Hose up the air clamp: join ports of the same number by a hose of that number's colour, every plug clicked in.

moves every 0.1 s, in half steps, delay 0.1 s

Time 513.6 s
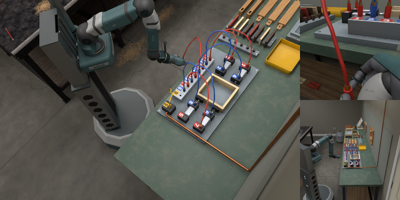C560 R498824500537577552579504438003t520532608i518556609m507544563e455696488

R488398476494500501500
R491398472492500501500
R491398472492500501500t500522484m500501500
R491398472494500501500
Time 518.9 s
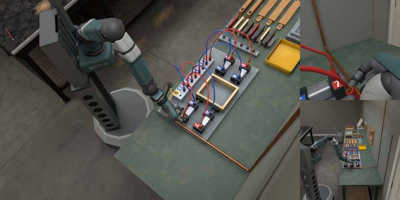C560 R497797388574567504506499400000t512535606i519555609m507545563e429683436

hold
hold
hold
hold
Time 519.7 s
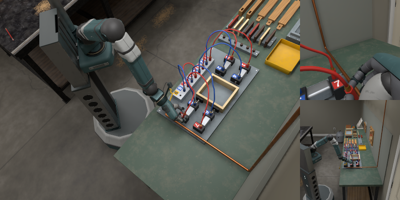C560 R497797388574567504506499400001t515535606i519555609m507545563e429683436

R501502504501502492500
R505502509501506484500
R505502509501506482500
R505504509501504484500
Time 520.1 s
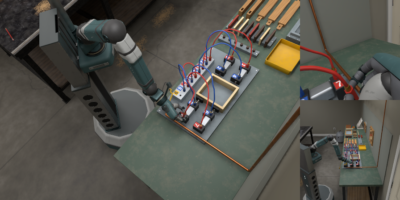C560 R497797389580560502503500400001t515534606i519555609m507545563e431685436

R503504507502502490500t506518490
R502504502
R500508500
R500512500
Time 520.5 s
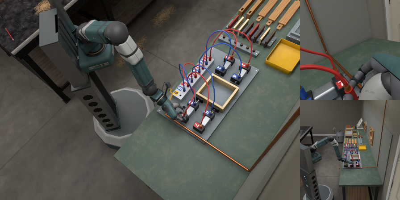C560 R498798390582557502502500400002t516534606i519555609m507545563e432687435

R500508500
hold
R500502500500500500500
R500502500
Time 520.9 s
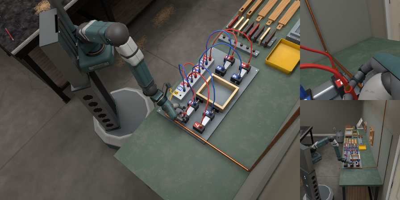C560 R498799389582557501502500400002t517534606i519555609m507545563e433688435

hold
hold
R498506500
R496512497
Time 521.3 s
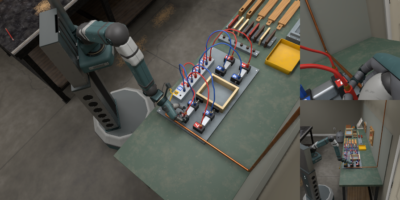C560 R498799389582557501502500400002t517534606i519555609m507545563e433688435

R494516497
R492516499500502500500
R494516499
hold
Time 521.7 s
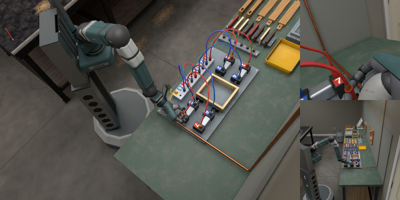C560 R497801388583556500501499400002t518534606i519555609m507545563e433690434

hold
R498504500t502514493i504481486
R500498500t501505498i501493496
R498490500501498508500t500499500i500501500
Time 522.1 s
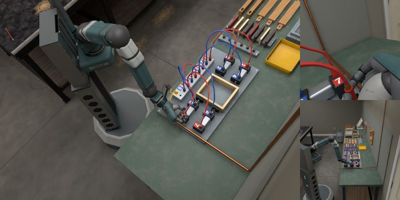C560 R497801388583556501501500400002t518534606i519555609m507545563e433689434

R498480502499494516500t500497501i500503500
R496476501499494518500t501495500i500504499
R495478503501494516500t500493500i499509498m500499505
Ri499508498m500498507
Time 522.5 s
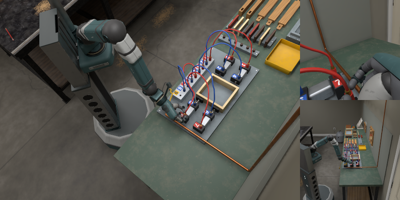C560 R496797389575566504505500400010t518529607i518561609m507545563e429682437

R500498500t500501500i500504499m500499508
R500500500m500500506
Ri500498500m500500505
hold
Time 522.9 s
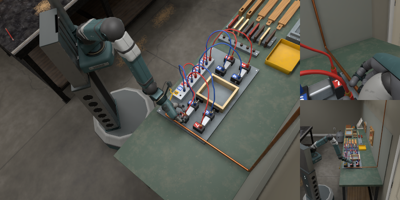C560 R496796389574567504506500400011t518529607i518565608m507544572e429682437

hold
R502500502t500504500i501495500
R504500503498498502500t500503500
R504500503i501495500
R502500500500500500500t500503499i500495500
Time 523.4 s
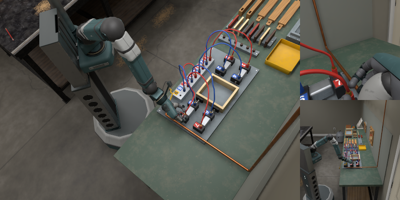C560 R497796389574567505507500400005t518532607i519560608m507543574e429682437

Ri500495500
Rt500503500i500495500
Rt500503500i501495500
Rt500501499i501497498
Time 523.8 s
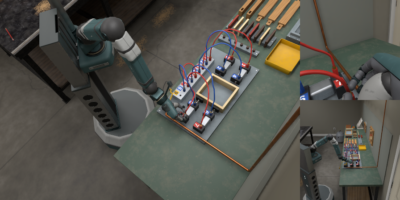C560 R497796389574567505506500400000t518535606i519556608m507543574e429682437

R500506502t501507495i502492494m500500498
R500512502t502515491i503485490m500500497
R500520502t502518490i503483489
R500530502m500500497
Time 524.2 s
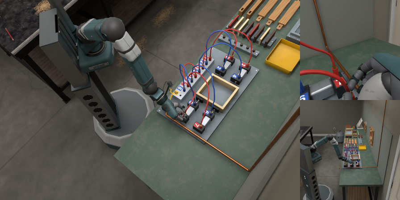C560 R497797389574567505506500400000t518535606i520555608m507544572e430682437

R499538504t501517491m500500497
R497542508m500500497
R494540509i503484491m500500497
hold
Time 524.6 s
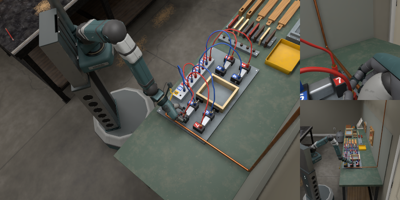C560 R497799389575566504507498400000t519537604i520554606m507544569e431685436

Rt501515493m500500497
hold
Rm500500497
hold
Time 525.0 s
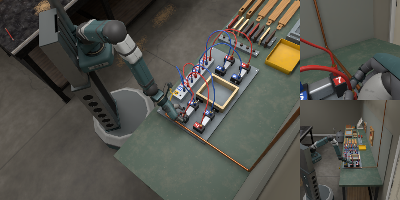C560 R497799389575566504507498400000t519537604i519554606m507544564e431685436

R497528508m500501498
R499516504502500502500t500509497i501491496m500500502
R496504501500500500500t499498501i499503500m500500506
R480494500500504500500t499491502i499512501m500499510
R459484501502506500500t499489503i498514501
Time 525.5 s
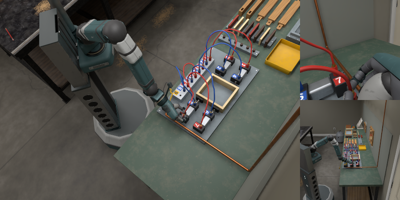C560 R497799389575566504507498400000t518536605i519555607m507544566e431685436

R440462508509510504500t499490502i499512501
R430446516519512509500t499496500i499505500m499501502
R427436524524514512500i500501500
R426434530528514515500i500499500
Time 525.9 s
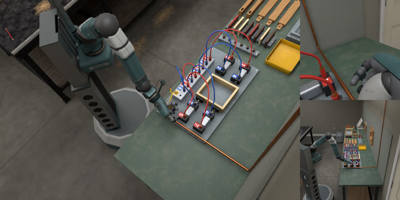C560 R485792390573569504500505400016t517525607i517569608m506543573e423674439

R424434537530514515500
R425440546530514515500i500499500
R432458563530512515500
R442478577529508517500
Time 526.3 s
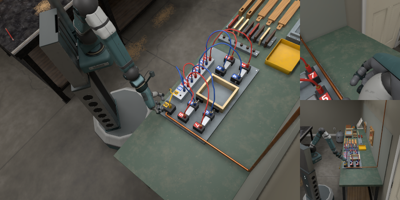C560 R466777400565575512486528405015t517526606i517568608m506544574e403654456

R457498580531504520500
R472514580530498524500
R483528584530494526500
R491536588528492525500
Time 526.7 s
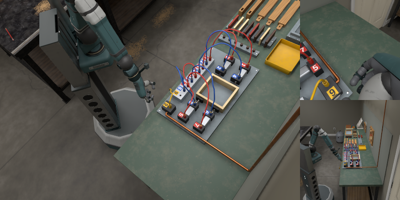C560 R458777416556579526479543412015t517526606i517568608m506544574e398650463

R494542592524488525500
R493544594521486522500
R493550594519486522500
R494558592517484521500
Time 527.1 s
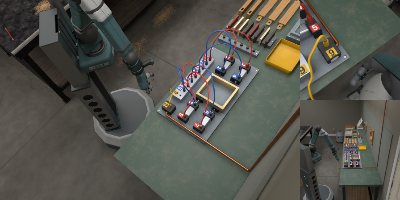C560 R455786436539581544477555419015t517526606i517568608m506544574e403651464

R494568582511484516500
R493578572505486509500
R494590556500488500500
R493598541497492493500
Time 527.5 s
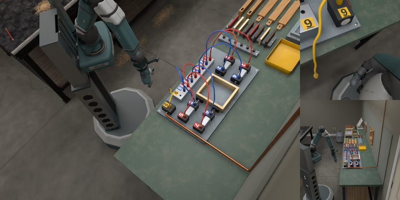C560 R452801455524580555479559422015t517526606i517568608m506544574e417658463

R494600525494496487500
R494600513493498483500
R493594507490498476500
R493582503485500469500
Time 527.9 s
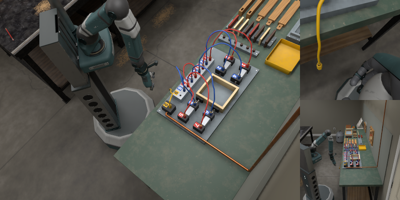C560 R451825461529580552489557419015t517526606i517568608m506544574e442683456

R493566503484500465500
R494550501484500465500
R494534501486502467500
R496524499489502472500
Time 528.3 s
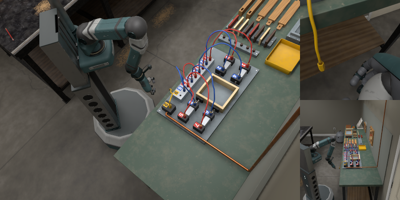C560 R450838462546577545502550413015t517526606i517568608m506544574e451702452

R498516500490500476500
R498508500492500478500
R498506502491500480500
R498506500491500480500
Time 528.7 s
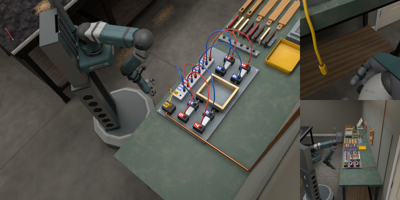C560 R450841462560570539510542410015t517526606i517568608m506544574e455718450

R498504500
hold
hold
R516510491497500495500
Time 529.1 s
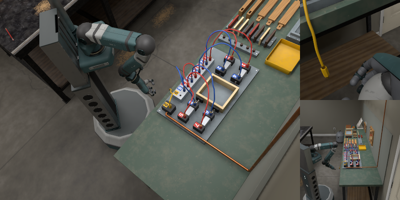C560 R450842462566566536513537408015t517526606i517568608m506544574e455726450

R532520479493498493500
R546528470487496492500
R555532465486496489500
R557530467488494490500
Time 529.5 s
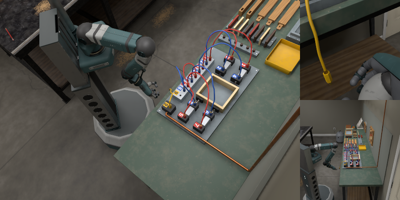C560 R456846458568565534517532407015t517526606i517568608m506544574e455729449

R553524477489494494500
R547514488492494497500
R539504499496494497500
R532500504498494500500
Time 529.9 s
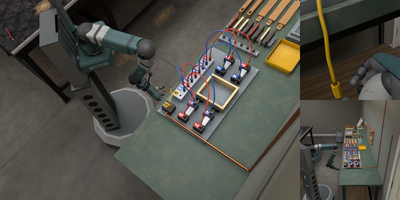C560 R468851453570563532523523405015t517526606i517568608m506544574e455732449

R527498507500496500500
R515498505
hold
R500500500500500500500
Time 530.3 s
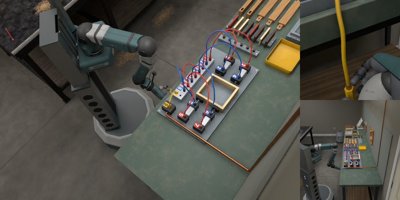C560 R474851454570563534526523406015t517526606i517568608m506544574e456731451

hold
Rt501505500i501495500
R500500500500500502500
R498500500i500495500
Ri500495500
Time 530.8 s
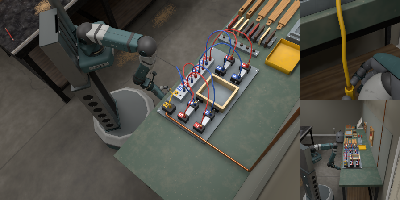C560 R474851454569564534526523406009t518530606i518564608m506544574e456730451

Ri500495500
Rt500501500i501495500
Rt500503500i501495500
Ri500499500
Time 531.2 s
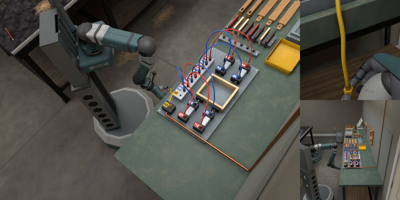C560 R474851454569564534526523406005t518531606i519559608m506544574e456730451

Rt500501499i500498498
Rt500503498i500496497m501500497
Rt500504498i501494497
Ri501495498m500500497
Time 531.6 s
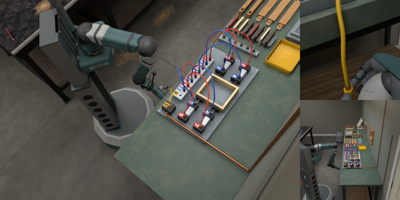C560 R474851454569564534526523406004t518532606i518558607m506544572e456730451

Rt500505498i501494498m500500497
Rt500508496i501492496m500500497
Rt502514492i503486492m500500497
R500496500t503521487i505480487m500500497
